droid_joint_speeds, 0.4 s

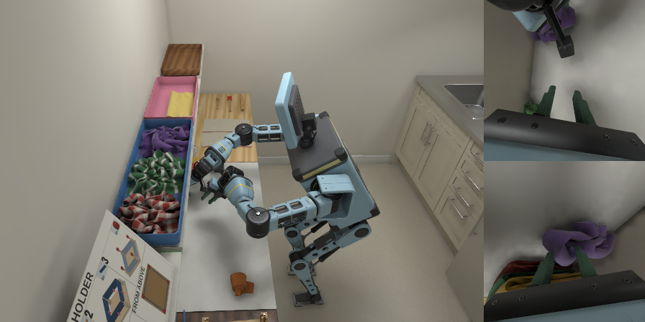R joints 120 10 -98 61 56 -70 -77, 741 -99 47, 56 -17 -81, 60 76 26, 40. L joints 121 25 -89 105 50 -83 -9, 611 66 118, 63 -2 -77, -77 1 -64, 34. Torso joints 315. Base. Camera 524 1316 1348, -5 -78 -62, -100 5 2

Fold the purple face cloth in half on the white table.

[-0.04, -0.07, -0.07, -0.20, 0.04, 0.14, -0.07, 0.64, 0.00, 0.00, 0.00, 0.00, 0.00, 0.00, 0.00, 0.69, 0.000, 0.000, 0.000, 0.000]
